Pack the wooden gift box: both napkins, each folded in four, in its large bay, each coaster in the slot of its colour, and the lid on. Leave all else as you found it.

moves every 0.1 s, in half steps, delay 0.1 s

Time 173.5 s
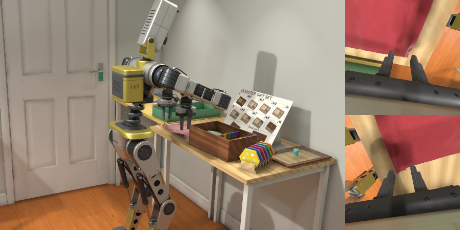C514 R528656796501600500586499551036e568601735 L501655844500600500414500449035e441585881

R559454547 L562456525
R542468534 L544470516
R520484516 L522484507
R506494506500500500500 L508494504
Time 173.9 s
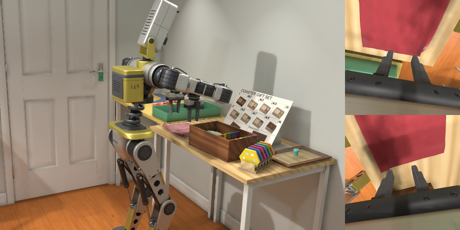C514 R538649803500600500586500551040e569595738 L511648848499600500414499449040e448583882

hold
hold
R496518499 L495518498
R489538500 L489538498
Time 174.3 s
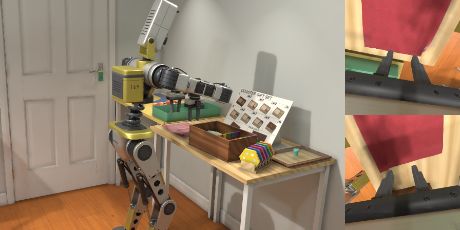C514 R538649804500600500586500551040e569595738 L511648848500600500414500449040e448583882

R481562500 L482562496
R477578500 L477578495
R480574498 L482574496
R489560500 L489558498
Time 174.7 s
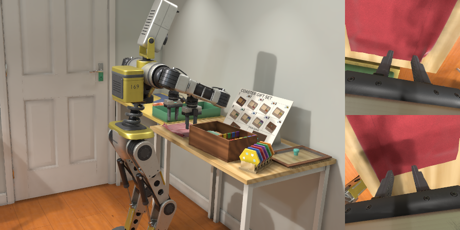C514 R534663803500600500586500551040e566601739 L507662847499600500414499449040e447587881

R496540499 L496540499
R498524501 L498526501
R500512500 L500512500
hold
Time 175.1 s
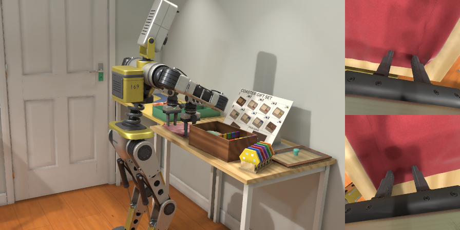C514 R533670803500600500586500551040e564606739 L506670847500600500414500449040e447591880

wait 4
L503498501
hold
hold
hold
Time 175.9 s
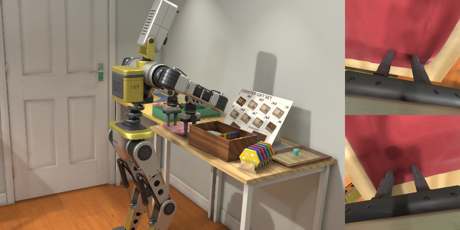C514 R533670803500600500586500551040e564606739 L506670847500600500414500449040e447591880

R500502500
L500502500
R500504500500498500492 L500504500500500500494
L497504499
R497504499500500500495 L497504499500500500492
L497504499
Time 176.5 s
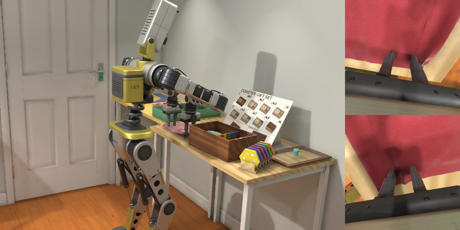C514 R533670803500600500586500551027e564606739 L506670847500600500414500449026e447591880

R497506499500500500494 L497506499500500500495
R497506497
R497504497500500500493 L497506499500500500493
hold
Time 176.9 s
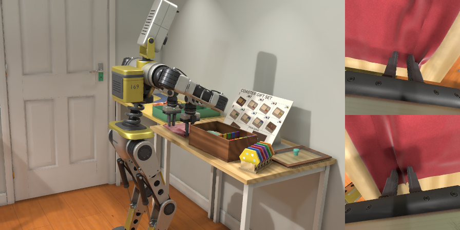C514 R532670803500600500586500552014e564606739 L506670847499600500414500449014e447591880

R497504499498500501495 L497506499500500500495
R496506499 L496506499
R497506499500500500495 L496506499500500500495
R497506497
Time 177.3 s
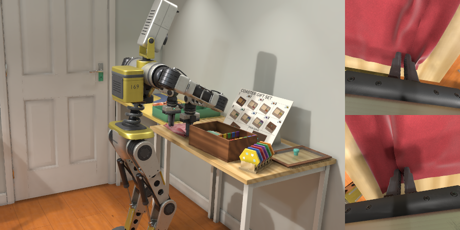C514 R532670803500600500586500552002e564606739 L505670846499600500414499449000e447591880

R497506497 L497506499
L496506499
R495506498 L495506498
L495508498
